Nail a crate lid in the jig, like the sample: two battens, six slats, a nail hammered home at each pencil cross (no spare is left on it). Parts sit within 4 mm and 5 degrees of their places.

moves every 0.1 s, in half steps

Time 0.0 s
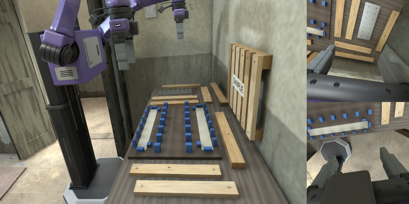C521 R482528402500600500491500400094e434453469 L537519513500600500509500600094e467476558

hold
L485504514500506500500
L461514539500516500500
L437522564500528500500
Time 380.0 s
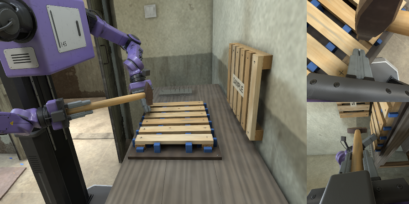C521 R443562411592500539505599487025e388516319 L491584437522582447407500462001e470522548

hold
hold
hold
R497496512
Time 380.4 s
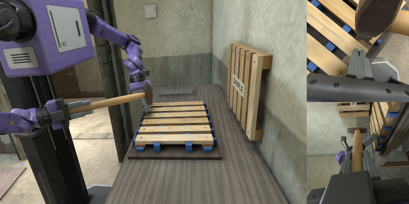C521 R443562411592500539505599487025e388516319 L490585437523581446407501462001e470522548

R491496523499500494500
R490496525
hold
hold
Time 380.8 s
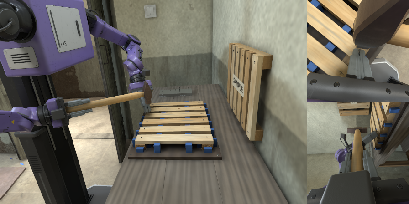C521 R442562414592501539506599486025e388518320 L490585437523581446407501462001e470523548

hold
hold
R504560505
R507604507502500494500e494564537
R507552505
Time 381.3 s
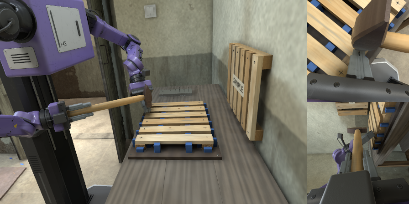C521 R442568415592500539506599486025e388523323 L490585437523581446407501462001e470523548

R506456499
R504420498
R504432498
hold
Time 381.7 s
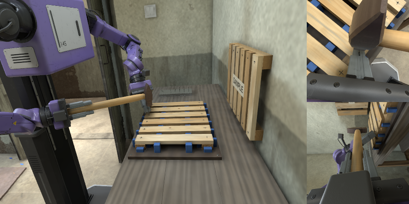C521 R442563415592501540505599485025e387519321 L490585437523581446407501462001e470522548

hold
hold
hold
hold
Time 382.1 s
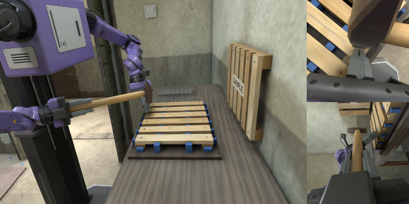C521 R443561414592500539506599485025e387519320 L490585437523581446407501462001e470522548

R496558502502500494500
R492598504
R492550502501500496500
R497460498
